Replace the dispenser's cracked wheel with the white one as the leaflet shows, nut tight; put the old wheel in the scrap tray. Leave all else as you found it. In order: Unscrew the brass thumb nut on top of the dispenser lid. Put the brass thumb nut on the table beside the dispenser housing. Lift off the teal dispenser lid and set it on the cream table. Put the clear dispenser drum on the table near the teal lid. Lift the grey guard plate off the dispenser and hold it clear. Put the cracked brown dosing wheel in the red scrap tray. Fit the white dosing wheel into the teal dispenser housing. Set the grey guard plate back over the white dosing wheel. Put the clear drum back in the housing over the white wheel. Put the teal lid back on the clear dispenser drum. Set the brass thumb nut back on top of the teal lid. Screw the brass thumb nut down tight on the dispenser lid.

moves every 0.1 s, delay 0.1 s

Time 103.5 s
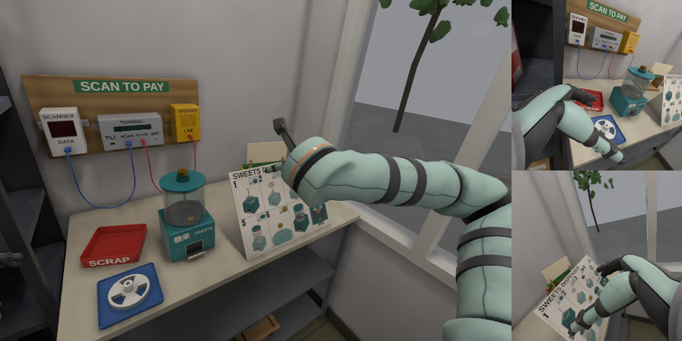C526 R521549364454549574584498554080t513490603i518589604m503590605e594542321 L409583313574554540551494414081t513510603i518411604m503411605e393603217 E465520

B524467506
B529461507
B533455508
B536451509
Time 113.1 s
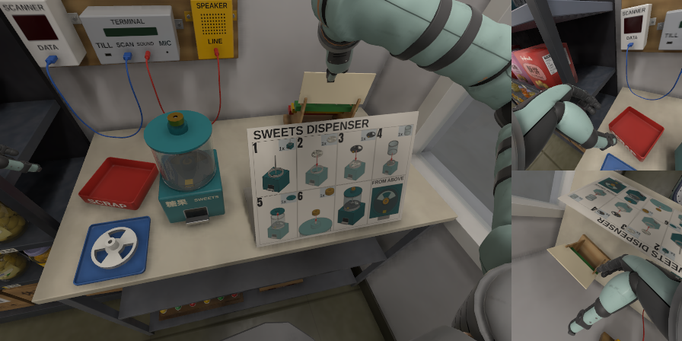C549 R540542371520510598508599488080t513490603i518589604m503590605e594536315 L408571315525582551590500456046t513490605i518432605m503431605e374571234 E481542

R467505495502534537500e466495515
R464503493502535536500e467492512
R462502490502536535500e465490510
R460501488502538533500e464490508
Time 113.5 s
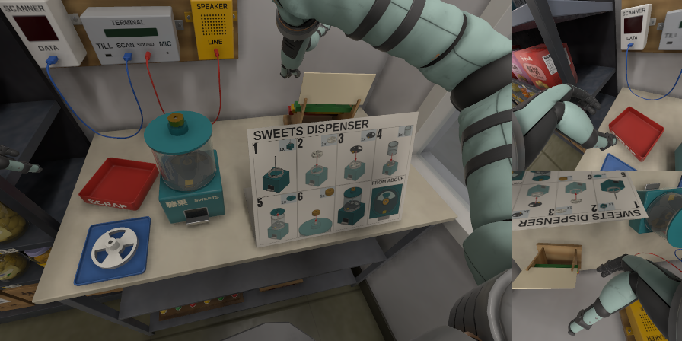C549 R527546369556529578451587504080t513490603i518589604m503590605e579533321 L408571315525582551590500456046t513490605i518432605m503431605e374571234 E481542

R459500486502538532500e463490506
R458499485502538531500e465488503
R458497484503538529500e464487501
R458496484504538527500e465489500
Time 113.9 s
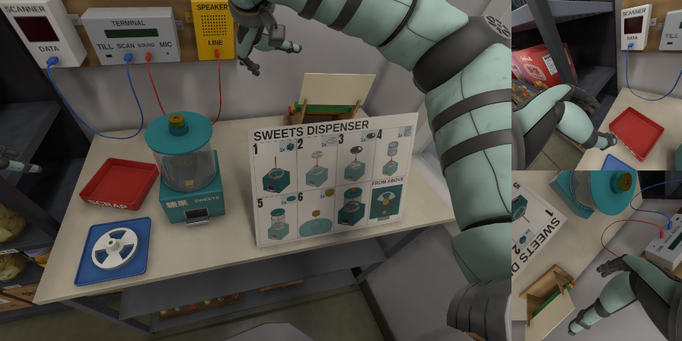C549 R509548363570559540429556543080t513490603i518589604m503590605e563527324 L408571315525582552590500456046t513490605i518432605m503431605e374571234 E481542

R459495484504537526500e465489497
R461494485505536524500e469487494
R464493486505535522500e470489493
R466492486506533521500e472490492
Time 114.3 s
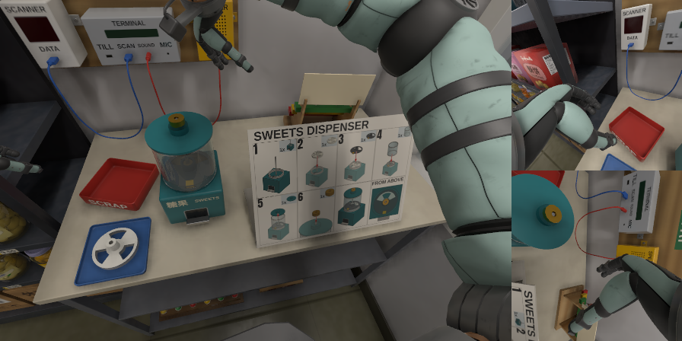C549 R490547355556582507450527582080t513490603i518589604m503590605e549521322 L408571315525582551590500456046t513490605i518432605m503431605e374571234 E481542

R469492487507531520500e474489491
R473492489507529519500e476490491
R476492491506526517500e479493491
R479492492506523515500e482494491
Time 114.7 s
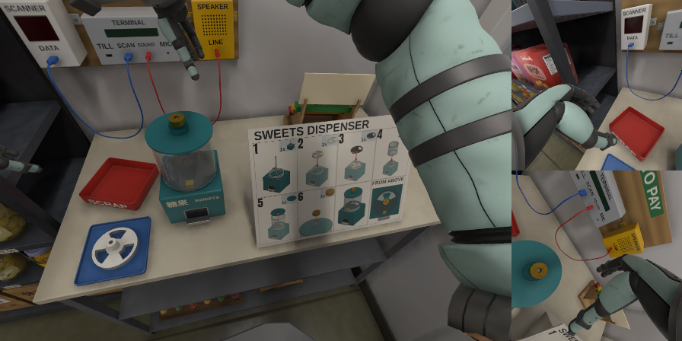C549 R475544350530595495489509599080t513490603i518589604m503590605e537515318 L408571315525582552590500456046t513490605i518432605m503431605e374571234 E481542

R483492492506520513500e482494492
R486493493505517511500e486496493
R489494494504514509500e488498494
R492495496503511507500
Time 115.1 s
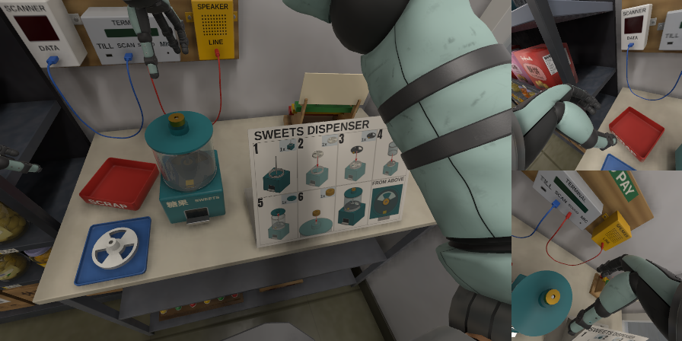C549 R465542347509600497520502598080t513490603i518589604m503590605e530512314 L408571315525582552590500456046t513490605i518432605m503431605e374571234 E481542

R495496497502508505500
R498497498502504503500
hold
R502498499500500501500
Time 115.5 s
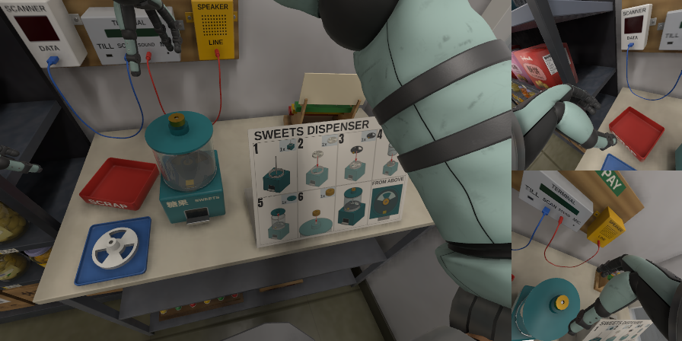C549 R462540346501600500532500595080t513490603i518589604m503590605e527510312 L408571315525582551590500456046t513490605i518432605m503431605e374571234 E481542

hold
hold
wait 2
R503498498
R504497498
